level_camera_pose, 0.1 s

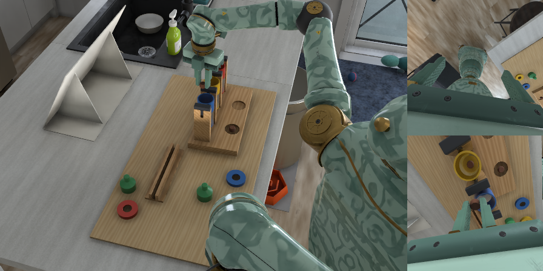R 1 860 1068, 0 100 0, 90 1 -44, 19. L 47 686 306, 0 100 0, -40 0 92, 110. Base. Camera 1983, 0 71 70, 100 0 0
R500715517500600500590501456019 L512672327500600500460500592110 B500500500

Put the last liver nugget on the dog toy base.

R511715526501600500593499463017 L512671327500600500460500592110
